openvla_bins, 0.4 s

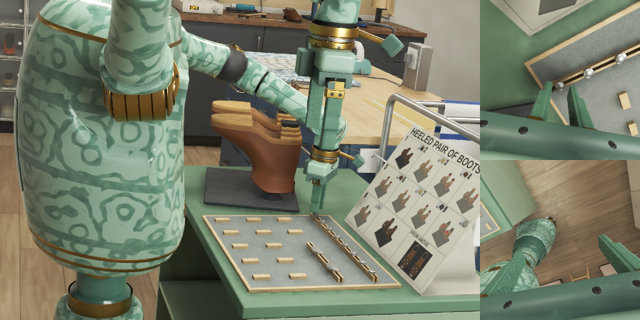R 115 -44 1152, -10 95 28, 8 29 -95, 110. L 193 114 2008, -12 95 28, -41 21 -89, 25. Base. Camera 702, 10 -95 -28

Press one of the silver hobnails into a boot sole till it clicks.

128 128 128 128 128 128 255 127 138 130 128 128 128 57 128 128 128
